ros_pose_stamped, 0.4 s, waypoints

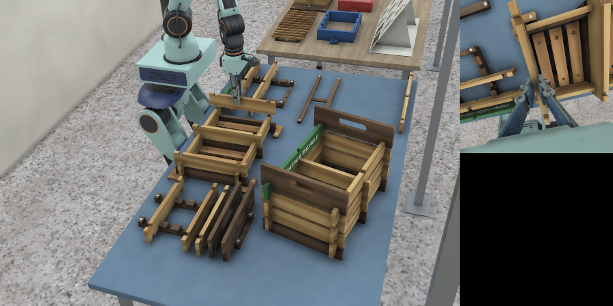R 295 -124 927, 1 0 -100, 1 -100 0, 11. Base. Camera 912 -1645 1944, -32 73 -61, 93 35 -7
pose: {position: {x: 0.2953, y: -0.1237, z: 0.9266}, orientation: {x: 1.000, y: 0.004, z: 0.004, w: 0.002}}
gripper: {position: 0.0111}
base: {forward: 0.0000, left: 0.0000, turn_left: 0.000}

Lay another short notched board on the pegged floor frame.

pose: {position: {x: 0.2935, y: -0.1242, z: 0.9101}, orientation: {x: 1.000, y: 0.003, z: 0.004, w: 0.002}}
gripper: {position: 0.0003}
base: {forward: -0.0008, left: 0.0009, turn_left: 0.000}
